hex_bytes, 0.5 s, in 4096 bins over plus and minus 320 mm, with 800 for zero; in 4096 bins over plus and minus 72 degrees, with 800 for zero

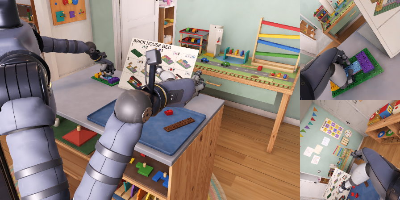R 77 247 622, 0 -3 100, 98 19 1, 96, tips 15 -12 123, 21 106 124, 4 106 125, -13 107 122, -28 104 102. L -248 615 1446, 2 100 -5, -66 -3 -75, 6, tips 17 -32 107, 18 -64 110, 6 -44 74, -10 -40 66, -22 -39 60. Base. Camera 1421, 1 47 88, 100 -2 0

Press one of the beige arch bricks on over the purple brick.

80080080080080080000080080080080080080080080080080080080080080080080280179F800800800AA47F48768157EE78B80D800800800800800800800800800800800800
